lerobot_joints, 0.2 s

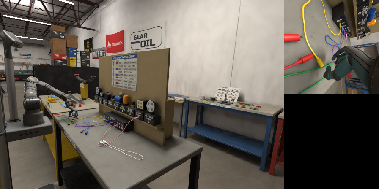R joints -93 51 -72 123 9 50 62, 364 51 923, -32 -25 -91, 63 -78 0, 14, tips 14 21 90, 14 58 91, 5 36 62. Torso joints 580. Base. Camera -23 -1434 1383, 64 76 -15, 77 -64 4
{"j1.pos": -93.3, "j2.pos": 51.5, "j3.pos": -71.7, "j4.pos": 122.7, "j5.pos": 8.8, "j6.pos": 50.1, "j7.pos": 61.8, "grip.pos": 17, "thumb_x.pos": 14.3, "thumb_y.pos": 21.1, "thumb_z.pos": 90.3, "index_x.pos": 14.4, "index_y.pos": 58.3, "index_z.pos": 91.3, "middle_x.pos": 5.4, "middle_y.pos": 36.3, "middle_z.pos": 62.1, "t1.pos": 579.6, "forward.pos": 0.0, "left.pos": 0.0, "turn_left.pos": 0.0}

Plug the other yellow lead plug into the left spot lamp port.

{"j1.pos": -90.3, "j2.pos": 54.8, "j3.pos": -66.7, "j4.pos": 122.1, "j5.pos": 11.1, "j6.pos": 46.5, "j7.pos": 63.0, "grip.pos": 18, "thumb_x.pos": 14.8, "thumb_y.pos": 20.3, "thumb_z.pos": 90.1, "index_x.pos": 14.4, "index_y.pos": 58.2, "index_z.pos": 91.3, "middle_x.pos": 5.4, "middle_y.pos": 36.4, "middle_z.pos": 62.1, "t1.pos": 579.6, "forward.pos": 0.0, "left.pos": 0.0, "turn_left.pos": 0.0}
